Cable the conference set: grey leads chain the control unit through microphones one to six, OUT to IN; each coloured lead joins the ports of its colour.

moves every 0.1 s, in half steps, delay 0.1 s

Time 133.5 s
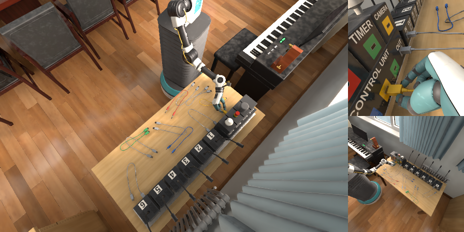C569 R594788374553556436423500436006t515532624i516561626m507544572r490540564l479539558e532762478

R497496506500498500500
R498494504m500500498r500501498l500501498
R498496504
hold
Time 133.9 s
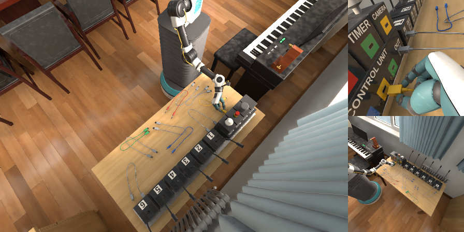C569 R593788375554556437424500435006t514532624i516561626m507544569r490541561l478540555e531763479

hold
hold
Rt501508498i501492497
Rt501513497i502488496m500500499r499500499
R506494500500498500500t502517495i503485495m500500497r499500497l500500498
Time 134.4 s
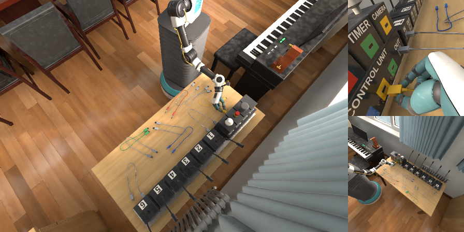C569 R593788375554556437424500435005t514532624i516561626m507544568r490541561l478541555e531763479

R510492496l500501498
R516490493500508500500i502484495m500500497r500501497l501501498
R519492491500522500500m500500497l500501498
R523492492500530500500
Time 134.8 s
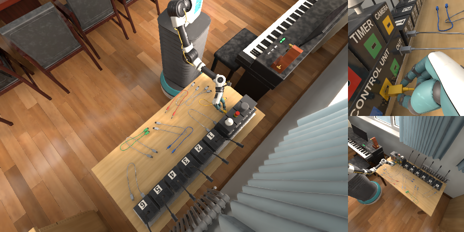C569 R594787374550557435421500439003t511535624i516562626m507544564r490542557l478542552e536761477

R523492492499528499500i502482494m500501498r500501498
R519492493499522499500
R513492496499514499500
R510490496
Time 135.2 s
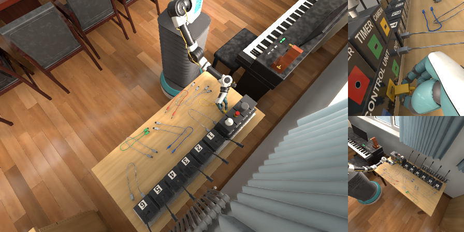C569 R597787372540556428412500452004t509535623i515562626m507545563r490543556l478542551e545755475

R506492497
hold
hold
hold
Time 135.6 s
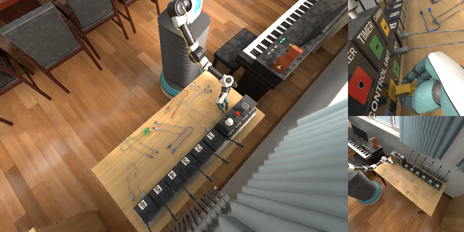C569 R598787372539556427412500453004t509535623i515562626m507545563r490543556l478542551e545754474

R503494497500498500500
R499494496500488500500
R493494496500476500500
R490494496499474499500
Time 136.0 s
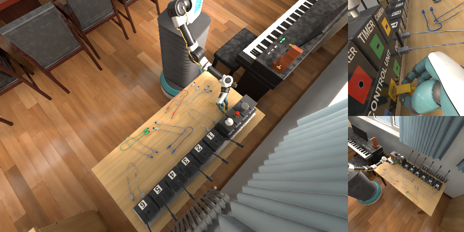C569 R597787372544557430415500447004t510535623i515562626m507545563r490543556l478542551e542756475

R493494498499478499500
R497494500
R499494501500494500500
hold
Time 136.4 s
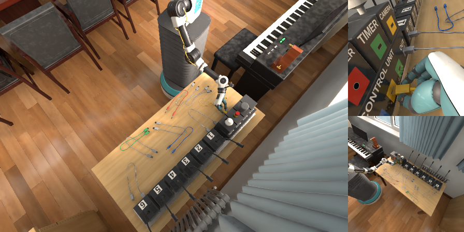C569 R597787372551557435421501439004t511534624i515562626m507545563r490543556l478542551e537759476

hold
hold
Rt505513496i503484494m500500501r500500501
Rt504504498i501493497m500498503r500499504l500500501
Rt504495500i500503499m499499506r500498508l501499504
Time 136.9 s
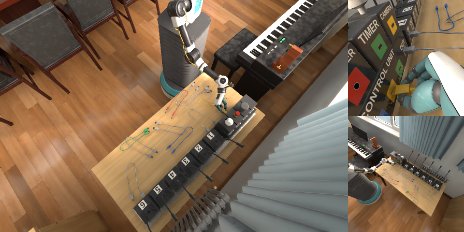C569 R596787372551557435421501438005t512534624i515561626m507545563r490543556l478542551e537759476

Rt503493501i499507500m499499506r500499506l501498505
Rt503493501i500507500r500500503
Rm500500502r500500502
Rt500498500i500501500m500500502r500500502l500500502
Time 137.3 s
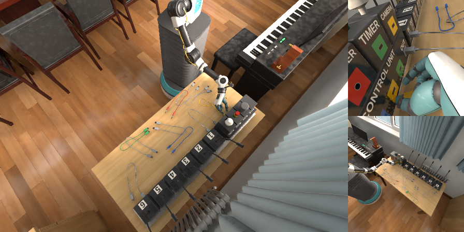C569 R597787372551556435421501438015t515526625i515568625m506544570r490541563l478540556e537759476

Rm500500502
Rm500500502r500499501l500500502
Rt500501500m500500502r500499501
Rm500500502
Rm500500502
R498498504l501499501
R496498507500498500500
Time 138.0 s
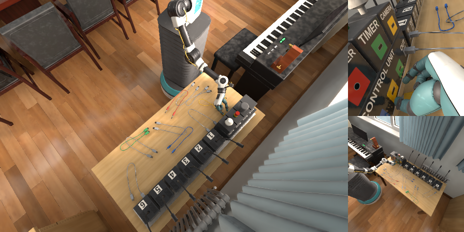C569 R597787372551557435421501438015t515526625i515568626m506543574r490540566l478540559e537759476

R490498510499494499500
R487498512499490499500
R486498514499488501500
R486500514499488501500
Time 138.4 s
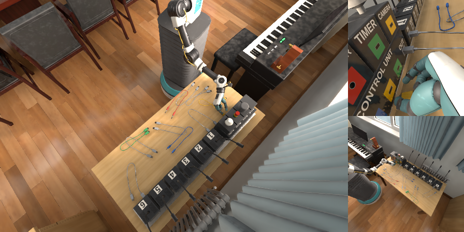C569 R595787373554556437424501435015t515526625i515568626m506543574r490540566l479539560e533762477

R487498512499490501500
R490498510499492499500
R494496508
hold
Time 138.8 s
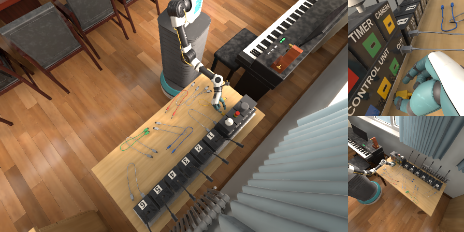C569 R593788375558556441428500430015t515526625i515568626m506543574r490540566l479539560e528764479

hold
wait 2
Rt500506500i500495500
hold
Rt500505500i500494500
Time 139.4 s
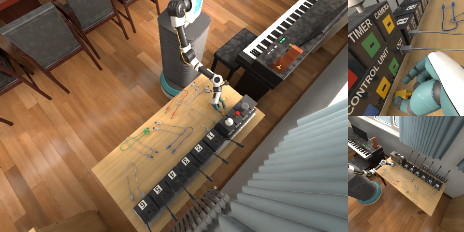C569 R593788375558556441428500430011t515529625i515566626m506543574r490540566l479539560e528764479

Rt499505500i500494500
Rt499505500i500494500
Rt500505500i501494500
Rt500505500i501494500
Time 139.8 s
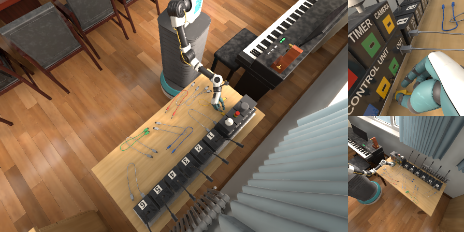C569 R593788375558556441428500430001t515535625i516559626m506543574r490540566l479539560e528764479

Rt500505500i501494500
Rt500506499i501495499
R506494500500506500500t501505498i501494498
R511492497500514503500t501510496i502489496m500500498r500501498l500501498
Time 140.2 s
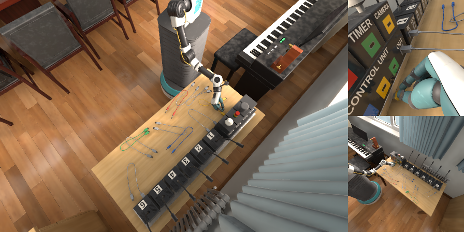C569 R593788375558556441428500430000t515541625i517553626m506543574r490540566l479539560e529764479

R520492492500524503500t500505498i500494498m500500497r500500497l500500497
R523494489499530501500m500500497r500500497l500500497
R523494489500534500500m500500497r500500497l500500498
R517492495500534500500t501504499i501496499m500500497l500501498
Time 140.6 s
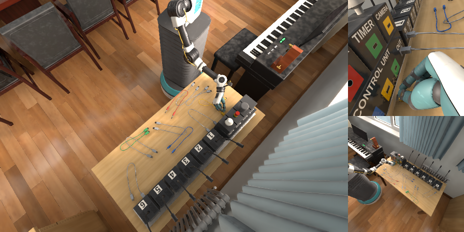C569 R596787373547556432418499442000t515541624i517552625m506543571r490540563l479539557e540758476

R511492497500526500500r500501498
R508494500500516500500
R504494499
hold
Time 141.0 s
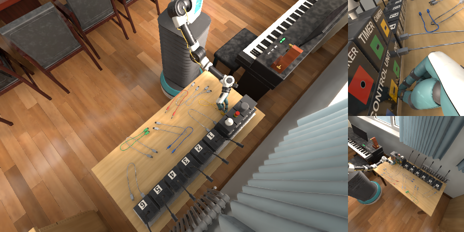C569 R598787372536556426410499456000t515541624i517552626m506543568r490541561l478540555e548752474

R501496501
hold
hold
hold
R496496498500486500500
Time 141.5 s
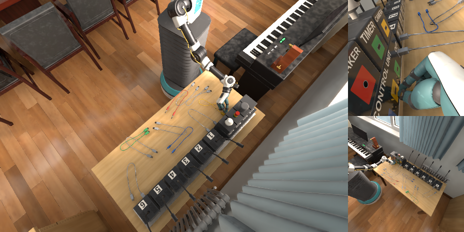C569 R598787372536556426410499456000t515541624i517552626m506543568r490541561l478540555e548752473

R493496496500472500500t500504499
R489496494500470500500
R492494497500476500500
R497496500500486500500t501503498
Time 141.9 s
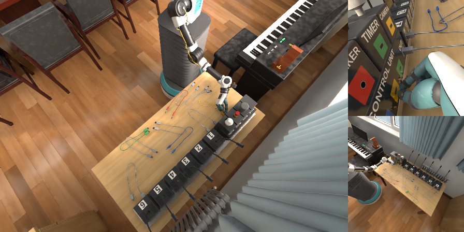C569 R598787371547557432418500443000t515541624i517552626m506543568r490541561l478540555e540757475

Ri501497499
hold
hold
Ri500497499
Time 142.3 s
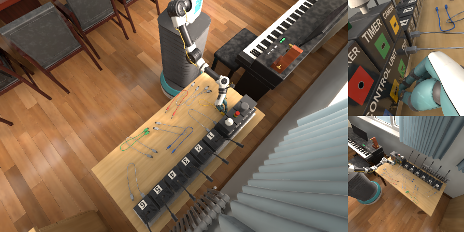C569 R598787371550557434420500439000t515540624i518552626m506543568r490541561l478540555e539758475

Rt500502499i500499499
Rt500495500i499506500m500500502r500500502l500500502
Rt500487501i498515501m500500505
Rt500485501i498516501m500500505r500500502
Rm500500502r500500502l500500502
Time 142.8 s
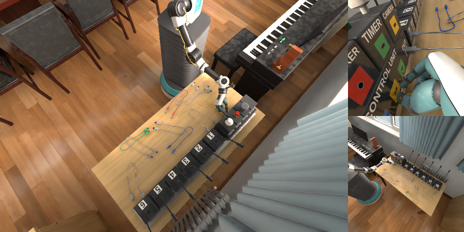C569 R598787371550557434420500439010t515529624i516565626m506543573r490541563l478540557e539758475

Rt500496500m500500501r500500502
Rm500500501r500500502
Ri500501499
Rr500499501l501499501
Rr500499501
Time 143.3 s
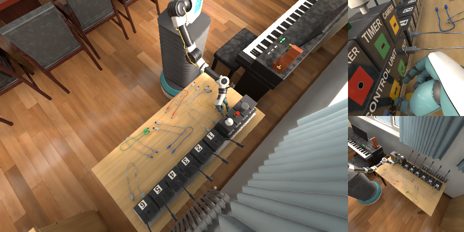C569 R598787371550557434420500439016t515525624i516569625m506543574r490540566l479540559e539758475

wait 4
R497496506
R494496508500496500500t500501500
R488498511500492500500
R484500515499490499500
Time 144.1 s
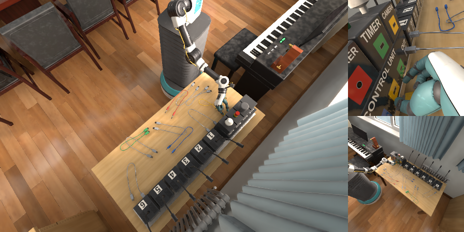C569 R597787371551557436422500438016t515526624i516569625m506543574r490540566l479539559e537759476

R481500518499488499500
R481500518499486499500
R484498515500488500500
R487498512500492500500
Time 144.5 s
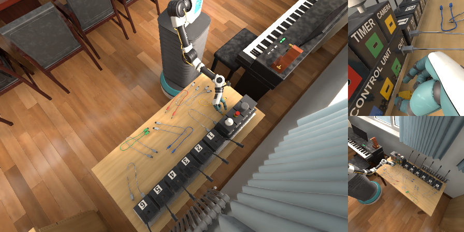C569 R594788374557556440427500432016t515526624i516569625m506543574r490540566l479539559e530763478

hold
R497496506
R500496503
hold
hold
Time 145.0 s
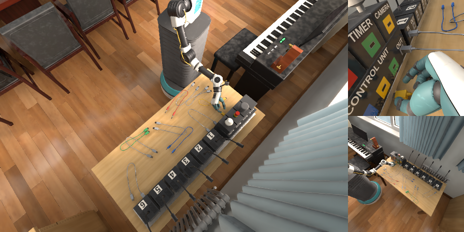C569 R593788375558556441428500430016t515526624i516569625m506543574r490540566l479539559e529764479

Rt500504500i500497500
hold
Rt500504500
Rt500504500i500497500
hold
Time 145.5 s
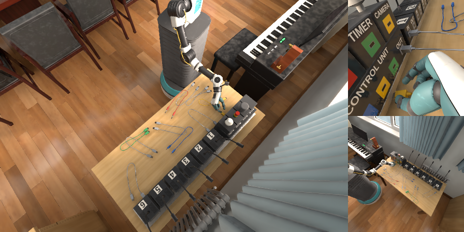C569 R593788375558556441428500430010t515530624i516567625m506543574r490540566l479539559e529764479

Rt500504500i500497500
Rt500504500i500497500
Rt500504500i500497500
Rt500504500i500497500
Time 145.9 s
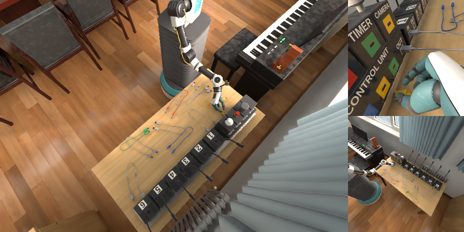C569 R593788375557556441428500430003t515535624i516563625m506543574r490540566l479539559e529764479

Rt500504500i500496500
Rt499504500
Rt499504500i500496500
Rt500504500i501496500
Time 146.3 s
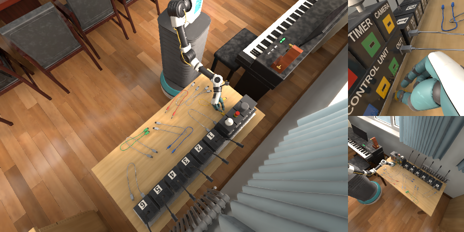C569 R593788375558556441428500430000t515540624i516559626m506543574r490540566l479539559e529764479

Ri500496500
Ri500496500
R504492502497502500500i500496500
R510490499497508500500t500505498i501495498m500500499r500500499
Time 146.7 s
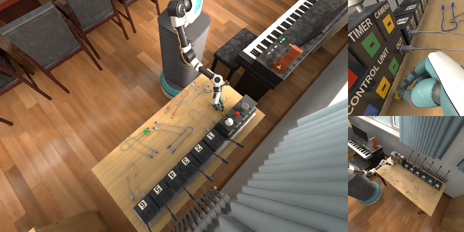C569 R593788375557556441428500430000t515542625i516555626m506543574r490540566l479539559e529764479

R519490493499516499500t501511496i502490496m500500497r500500497l500500498
R521492488500520500500l501500497
R520494489500522500500t501505499i501496499m500500497r500500497
R514494495500522500500t500504499m500500497r500500497l500500498
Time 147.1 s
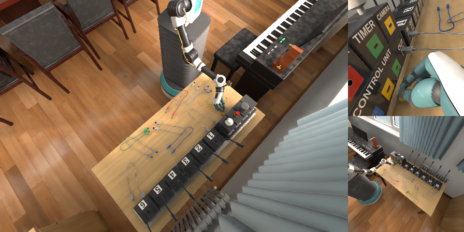C569 R596787373551556435422499438000t515543624i517554626m506544572r490540563l479539557e537760477

R510494499500516500500m500500497r500501498
R507492499500510500500l500501499
R506494500r499501499l500501499
R506494500i500496498
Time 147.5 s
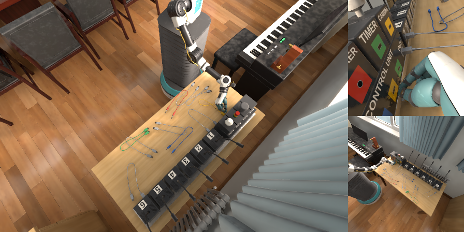C569 R598786372545556430416500446000t515543624i517555626m506544568r490541561l479540555e542757475

hold
Rt501503498
Ri501496499
hold
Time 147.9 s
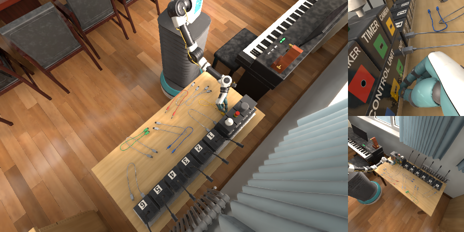C569 R598786372545556430416500446000t515543624i516555625m506544568r490541560l478540555e542756475

hold
R496496501t500501499i500498499r500500501l500500501
R493496498t500493500i499506500m500500503r500500502l500500502
R492496497t500484501i499514501m500500502l501498503
R494494500t500483501i498516501m500500502r500500502l501499503
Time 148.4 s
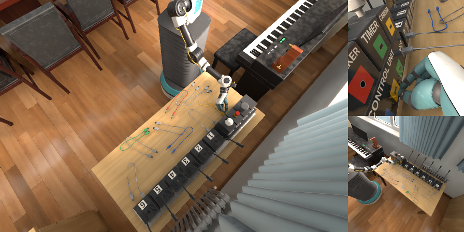C569 R598786371545556430416500446000t515539623i516557625m506543570r490541562l478540556e542756475

R493482507i499511500m500500502r500500502
R485468517m500500502r500500502l500500502
R468446533500498500500m500500502r500500502
R455434546500496500500m500500502
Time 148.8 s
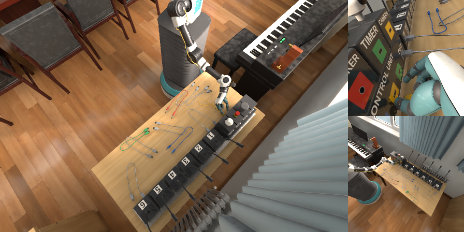C569 R596783373545556430416500446018t515524624i515571626m506543572r490541564l479539559e539759477

R452448540504484504500
R460476525511472509500
R469500508515464513500
R476510501514462514500
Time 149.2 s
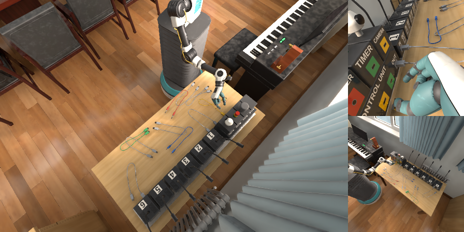C569 R587776379551560439423500436019t515524624i515571626m506543574r490541565l478539560e527765480

R482518498511464514500t500501500
R484522501510470513500
R489526503508480509500
R493526501504488504500
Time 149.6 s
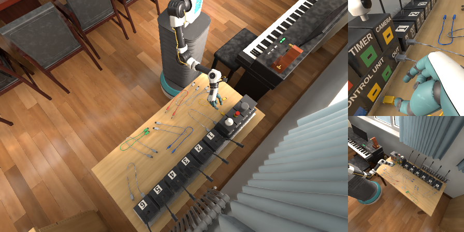C569 R584781379557569456439499420018t515525624i515571626m506543574r490541565l478539560e518766478

R496518501
R499506501
hold
hold
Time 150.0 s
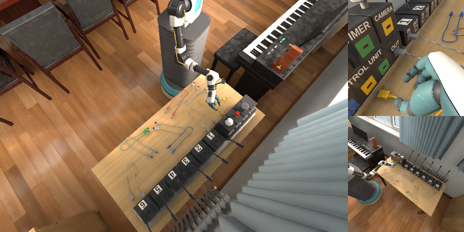C569 R584784379558571459442499418018t515525624i515571626m506543574r490541565l478539560e517766478

hold
R506502497504502504500
R513506493507504510500
R524514488512506516500
R530520482515506522500
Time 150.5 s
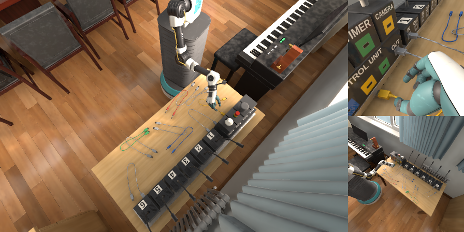C569 R585785378554574460441500419018t515525624i515571626m506543574r490541565l478539560e522764476

R533526480518506522500
R533530480517506520500
R526528484511504514500
R519524488505502509500
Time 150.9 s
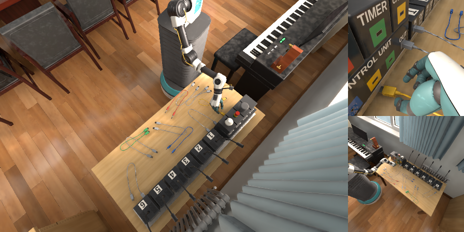C569 R591792374542584467438500422018t515525624i515571626m506543574r490541565l478539560e536758471

R510516493
R506508497
hold
R499498501
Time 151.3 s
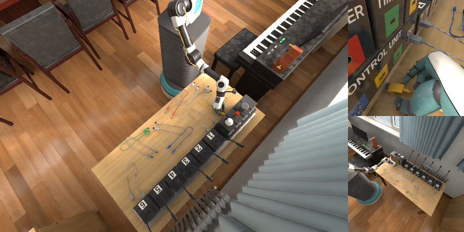C569 R593795373540586468438500422018t515525624i515571626m506543574r490541565l478539560e538756470

hold
hold
Rt500505500i500496500
hold
Rt500505500i500496500
